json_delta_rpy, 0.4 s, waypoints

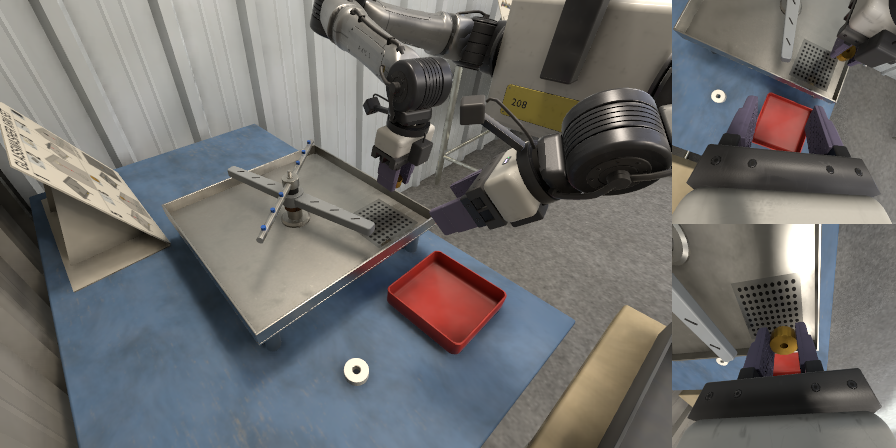R 483 -83 168, 4 -14 -99, -100 -4 -3, 29. L 552 87 232, 18 -68 -71, -97 -26 0, 60. Camera 895 267 506, -47 -60 -64, -77 63 -3

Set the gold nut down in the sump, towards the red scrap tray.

{"right": {"position": {"x": -1.7, "y": 1.9, "z": -69.7}, "rotation": {"roll": 8.2, "pitch": 2.3, "yaw": -5.2}, "grip": 0.17}, "left": {"position": {"x": 0.0, "y": -0.2, "z": -0.3}}}
